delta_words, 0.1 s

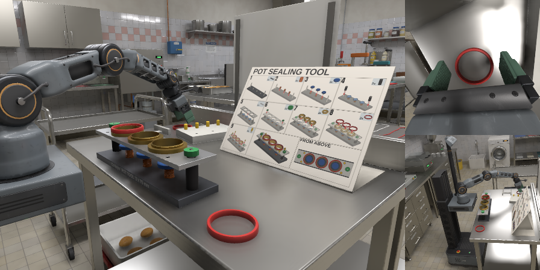R -81 223 1213, 39 90 20, 48 -1 -88, 94. Base. Camera 273, 0 24 97, 100 1 0

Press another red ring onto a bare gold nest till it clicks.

R right 0 tipaway 0 B500500500
